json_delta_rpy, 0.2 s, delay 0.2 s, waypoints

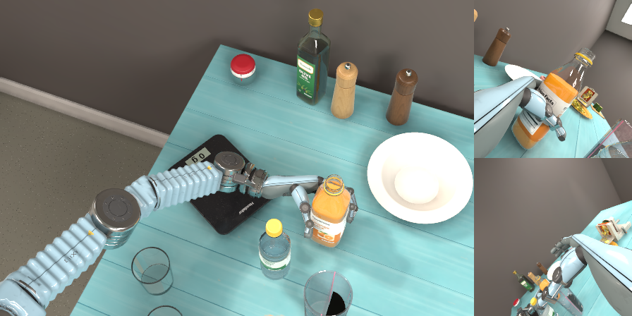R 560 -28 408, -14 96 -24, 99 14 -1, 108, tips 16 23 126, 25 155 127, 7 155 127, -11 156 122, -28 156 103. L 724 317 88, 9 -97 -24, -100 -7 -7, 75, tips 16 -39 128, 24 -130 127, 6 -131 127, -11 -138 123, -28 -137 107. Camera 457 -210 1363, 8 50 -86, 96 -27 -6

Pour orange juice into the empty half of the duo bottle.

{"right": {"position": {"x": 0.1, "y": -0.1, "z": -0.4}}, "left": {"position": {"x": 2.4, "y": 0.4, "z": 10.1}, "rotation": {"roll": 0.0, "pitch": 0.1, "yaw": -0.1}, "grip": 0.57, "thumb": {"thumb_x": -0.1, "thumb_y": -7.1, "thumb_z": 0.7}, "index": {"index_x": -0.6, "index_y": 7.7, "index_z": 0.7}, "middle": {"middle_x": 0.0, "middle_y": 4.6, "middle_z": -0.2}, "ring": {"ring_x": 0.0, "ring_y": 1.9, "ring_z": 0.0}, "little": {"little_x": 0.1, "little_y": 0.5, "little_z": 0.3}}}
